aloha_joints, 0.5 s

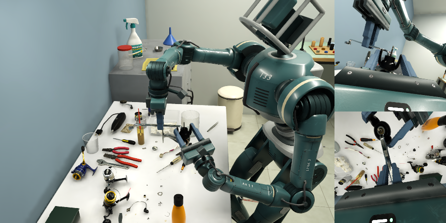R joints 103 1 -90 62 -78 96 -99, 507 42 1025, -1 0 -100, 32 95 0, 12. L joints 5 18 -9 108 -53 56 -76, 426 71 1008, 22 -88 43, -97 -20 9, 56. Torso joints 353. Base. Camera 691 967 1609, -19 -85 -49, -97 23 -2
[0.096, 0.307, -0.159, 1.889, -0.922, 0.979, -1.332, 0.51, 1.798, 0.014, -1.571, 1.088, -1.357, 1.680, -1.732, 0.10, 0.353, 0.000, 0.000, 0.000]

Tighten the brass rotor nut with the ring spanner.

[0.096, 0.306, -0.158, 1.890, -0.921, 0.979, -1.334, 0.42, 1.817, 0.139, -1.586, 1.269, -1.330, 1.667, -1.259, 0.00, 0.353, 0.000, 0.000, 0.000]
